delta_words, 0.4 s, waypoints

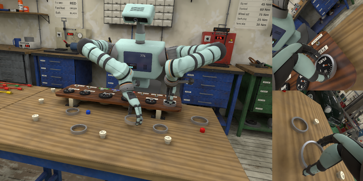R 10 350 707, 0 100 0, 47 0 -88, 74, tips 12 -2 105, 20 84 105, 5 84 105. L 185 309 844, 0 100 -1, -4 -1 -100, 46, tips 13 -9 104, 20 -68 105, 6 -68 104. Base. Camera 390, 2 30 95, 100 -6 0

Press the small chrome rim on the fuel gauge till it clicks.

R right 1 down 2 near 4 tipaway 0 close 15t500518501i499489502m500492500 L down 1 near 2 tipaway 1 close 2t500498500i500500500m500501501 B500500500
